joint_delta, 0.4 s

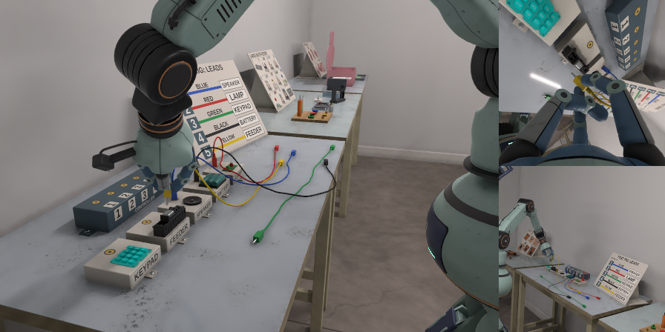R joints -32 39 93 -47 55 132, 512 173 125, 26 -47 -84, 30 -79 54, 18, tips 0 28 101, 11 1 145, -12 2 146. Torso joints 284. Base. Camera 191 722 378, 29 -90 -33, -95 -31 0

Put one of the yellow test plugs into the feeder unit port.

R491597414366606529485t500500501i484499492m516498493 B500500500
